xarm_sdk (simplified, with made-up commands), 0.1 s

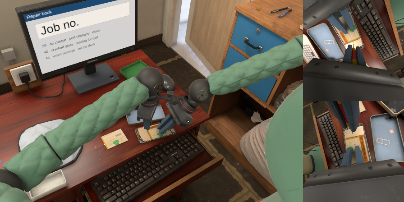R 606 -191 21, 13 66 -74, 98 -18 0, 13. L 623 -138 64, 0 0 -100, -66 75 0, 13. Base. Camera 95 211 824, 58 -40 -71, -53 -85 4
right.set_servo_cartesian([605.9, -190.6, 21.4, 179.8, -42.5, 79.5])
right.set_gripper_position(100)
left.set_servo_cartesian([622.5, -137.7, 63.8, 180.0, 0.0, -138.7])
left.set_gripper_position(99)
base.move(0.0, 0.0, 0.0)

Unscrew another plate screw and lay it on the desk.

right.set_servo_cartesian([604.8, -190.7, 15.9, 180.1, -42.0, 79.4])
left.set_servo_cartesian([623.3, -137.5, 60.3, 179.9, 0.0, -139.7])
left.set_gripper_position(0)
